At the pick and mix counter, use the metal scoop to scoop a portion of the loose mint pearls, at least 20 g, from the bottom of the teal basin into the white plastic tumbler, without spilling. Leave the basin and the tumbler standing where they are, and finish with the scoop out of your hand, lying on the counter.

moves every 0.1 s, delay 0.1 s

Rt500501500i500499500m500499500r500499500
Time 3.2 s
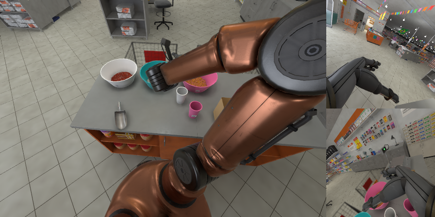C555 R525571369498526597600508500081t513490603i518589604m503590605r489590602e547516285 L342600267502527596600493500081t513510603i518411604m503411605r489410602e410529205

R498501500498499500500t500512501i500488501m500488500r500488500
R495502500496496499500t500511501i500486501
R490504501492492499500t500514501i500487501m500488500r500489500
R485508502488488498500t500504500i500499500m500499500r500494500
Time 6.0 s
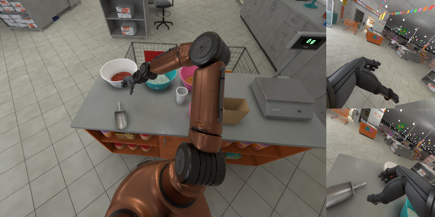C555 R446633377469593481423487563053t512507605i518573606m503573605r490574602e536550337 L342600267501527596600493500081t513510603i518411604m503411605r489410602e410529205

R479532502508472499500
R480532502507472500500e484552519
R481534501506471501500e480552514
R481535501507470502500e474554510
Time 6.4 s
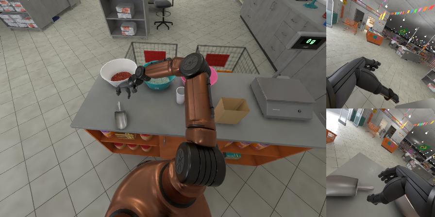C555 R437648378478596480404483523053t512507605i518573606m503573605r490574602e532572347 L342600267501527596600493500081t513510603i518411604m503411605r489410602e410529205

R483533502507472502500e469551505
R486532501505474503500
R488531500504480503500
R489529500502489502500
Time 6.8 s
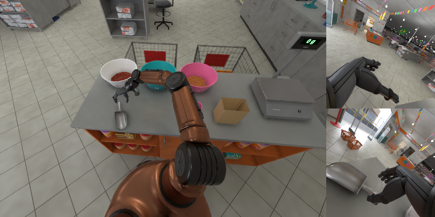C555 R430663378482596480404478481053t512507605i518573606m503573605r490574602e518595349 L342600267501527596600493500081t513510603i518411604m503411605r489410602e410529205

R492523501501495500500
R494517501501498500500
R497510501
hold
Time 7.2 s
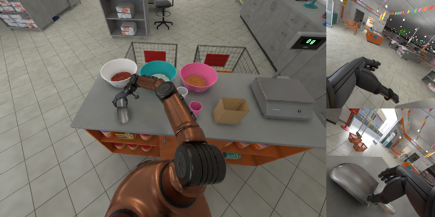C555 R427672378482596480406477473053t512507605i518573606m503573605r490574602e508607346 L342600267501527596600493500081t513510603i518411604m503411605r489410602e410529205

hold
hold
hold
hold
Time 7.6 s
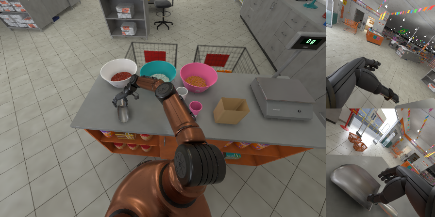C555 R427672379482596481406477473053t512507605i518573606m503573605r490574602e507607346 L342600267501527596600493500081t513510603i518411604m503411605r489410602e410529205

hold
R500499503501500500500
R500498506503501501500
R501497510506502502500
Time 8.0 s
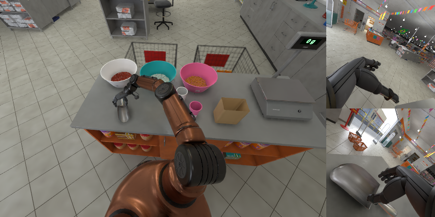C555 R427672380482597482406478473053t512507605i518573606m503573605r490574602e506607346 L342600267501527596600493500081t513510603i518411604m503411605r489410602e410529205

R501497514509502502500
R501496515509501502500
R501497513508501502500
R500498510506501502500
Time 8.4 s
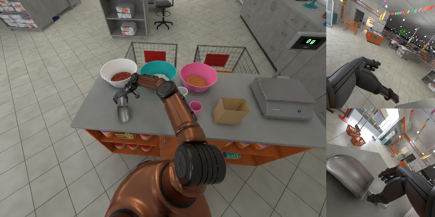C555 R427671386479598494406478473053t512507605i518573606m503573605r490574602e508606347 L342600267501527596600493500081t513510603i518411604m503411605r489410602e410529205

R500498506503501501500
R501499503
R501500501501500500500
hold
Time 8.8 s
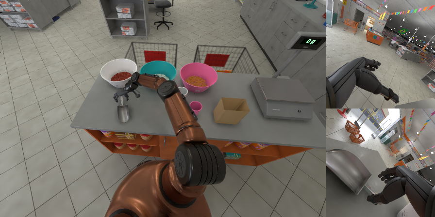C555 R427671388477597498406478473053t512507605i518573606m503573605r490574602e509605347 L342600267501527596600493500081t513510603i518411604m503411605r489410602e410529205

hold
R499503499t500504500i500497500m500495500r500495500
R497508499
R496516499i500497500m500495500r500495500
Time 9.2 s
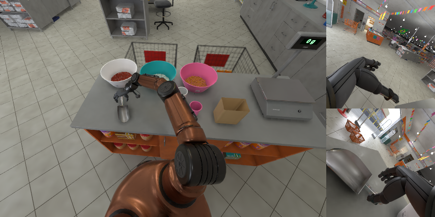C555 R426672388477597499406478473050t513508605i518571606m503571605r490571602e509606347 L342600267501527596600493500081t513510603i518411604m503411605r489410602e410529205

R495520499t500504500i500496500m500495500r500495500
R495520498i500496500m500495500r500495500
R496518499t500504500i500496500m500495500r500495500
R497513499t500504500i500495500m500495500r500495500
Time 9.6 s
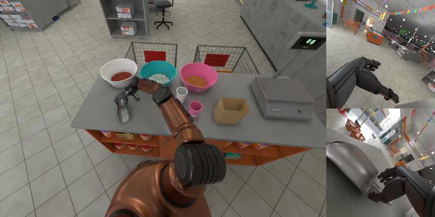C555 R425680388477597499406478473041t513512605i518567606m503564605r490565602e504612344 L342600267501527596600493500081t513510603i518411604m503411605r489410602e410529205

R498508499t500504500i500495500m500495500r500495500
R499503500t500505500i500494500m500495500r500495500
Rt500505500i500494500m500495500r500495500
Rt500505500i500494500m500495500r500495500
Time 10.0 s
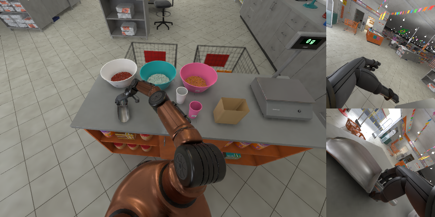C555 R424683388477597499406478473031t513516605i518561606m503559605r490559602e499616342 L342600267501527596600493500081t513510603i518411604m503411605r489410602e410529206

Rt500506500i500493500m500495500r500495500
Rt500506500i500493500m500495500r500495500
Rt499500500i500493500m500492500r500493500
Ri500487496m500488494r501487495
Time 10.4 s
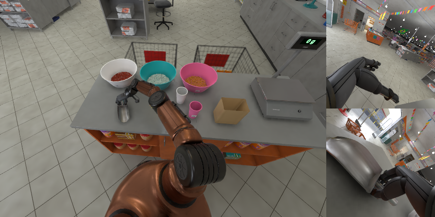C555 R424683388477597499406478473019t513522605i518553606m504553606r490553602e499616341 L342600267501527596600493500081t513510603i518411604m503411605r489410602e410529205

Ri500487495m501488493r501488495
Rt500501500i500487495m501488493r501488494
Rt501512499i499489494m501489492r501489493
Ri499490494m500490492r501489492
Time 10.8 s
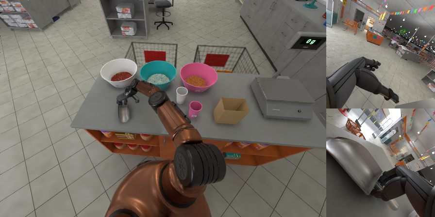C555 R424683388477597499406478473005t512521605i518539601m505539599r490540597e499616341 L342600267501527596600493500081t513510603i518411604m503411605r489410602e410529205

Ri498489493m501490491r502490492
Rt501507499i499490492m501491490r502491491
Rt501507499i499494495m500491490r502491491
R500500500i500497497m500492490r501492490
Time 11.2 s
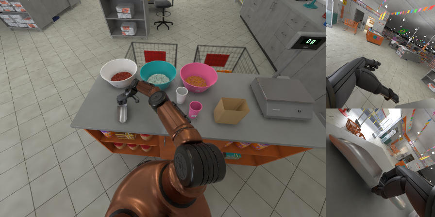C555 R424683388477597499406478473000t513526605i517532597m505529590r492528588e499616341 L342600267501527596600493500081t513510603i518411604m503411605r489410602e410529205

Ri500497497m500493491r500492490
Rm500495492r498493490
Ri500496496r498494490
Rr498495489
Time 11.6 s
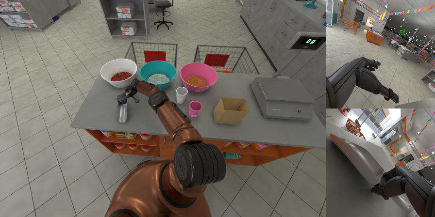C555 R424683388477597499406478473000t514527605i517534597m504526586r492519576e498616341 L342600267501527596600493500081t513510603i518411604m503411605r489410602e410529205

Rt499490499i500497496m500500496r501501496
Rt498481499i500495495m500497493r501502499
Rt495468499i499495495m500497493
Rt495469499i499496495m500497493
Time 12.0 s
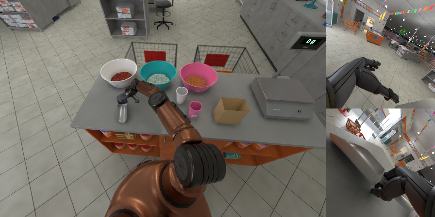C555 R423683388477597499406478473000t513520604i517531593m504524580r492518570e499617341 L342600267501527596600493500081t513510603i518411604m503411605r489410602e410529205

Rt496474498i499497495m500499494
Rt497474494m500500495
Rt498476492i500498496m500501496
Rt498479492i500498496m500501496r500500499
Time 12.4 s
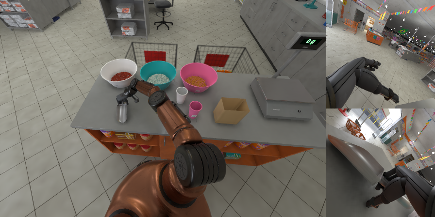C555 R423682388478597499406478473018t508494604i516527588m504522573r492519571e498616342 L342600267501527596600493500081t513510603i518411604m503411605r489410602e410529206

Rt497485492i500499496m501501496
Rt496492494i500499496m501501495
Ri500499496m501501495
Rt498498498i500499496m500501495
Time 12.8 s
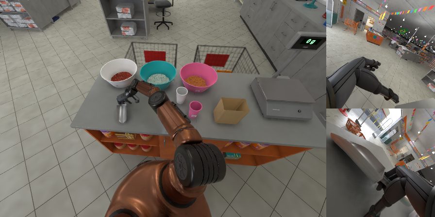C555 R424683388477597499406478473036t504475595i516525583m505524568r492519570e498616341 L342600267501527596600493500081t513510603i518411604m503411605r489410602e410529205

Ri500499496m500501496
Rt500499500i500500496m499501496
Ri500500496m498502496
R500498500i500500496m498502497
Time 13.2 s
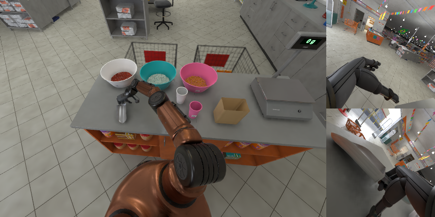C555 R424683388477597499406478473038t503474594i516525578m505525563r492519570e499617341 L342600267501527596600493500081t513510603i518411604m503411605r489410602e410529205

R499498500i500500496m499503498
Ri500500496m500503498
Ri500500496m500502499
Ri500500496r501500499
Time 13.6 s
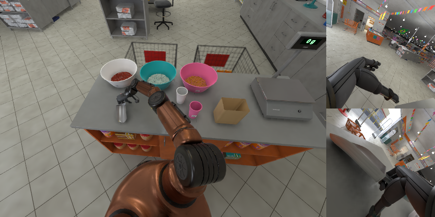C555 R423683388477597499406478473040t503474594i516525573m503528560r492519570e498617341 L342600267501527596600493500081t513510603i518411604m503411605r489410602e410529205

Ri500501496
Rt510498500m501503497r500502498
Ri500501496r500501496
Rt510499500i500501496r501501496
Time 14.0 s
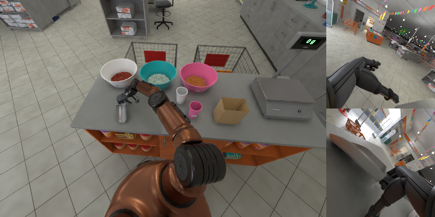C555 R423683388477597499406478473042t507473594i516526569m504529558r493520568e498617341 L342600267501527596600493500081t513510603i518411604m503411605r489410602e410529205

Rt508499500i501500495r501500495
Rt506499500i501500495r502500495
Rt505499500i501500495r501500495
Rt507499499i500501496r500501495
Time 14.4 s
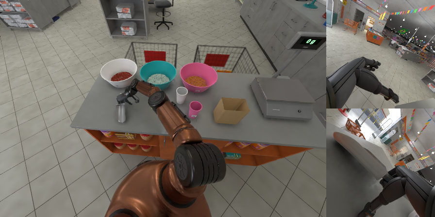C555 R423683388477597499406478473044t518472595i517527564m504530557r494521563e498617341 L342600267501527596600493500081t513510603i518411604m503411605r489410602e410529205

hold
Rt504499499r499501498
hold
hold
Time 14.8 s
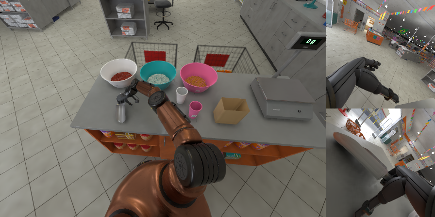C555 R423683388477597499406478473045t523471594i517528561m504530557r494522559e498617341 L342600267501527596600493500081t513510603i518411604m503411605r489410602e410529205

Rr500500499
Ri500500499
R501499500i500500498r500501499
Rm500501499
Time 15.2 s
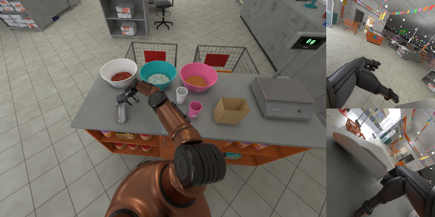C555 R423683388477597499406478473045t524471594i517528561m504530557r493522559e498617341 L342600267501527596600493500081t513510603i518411604m503411605r489410602e410529205

R501500500i500500498
hold
Ri500501498
Rt501499499
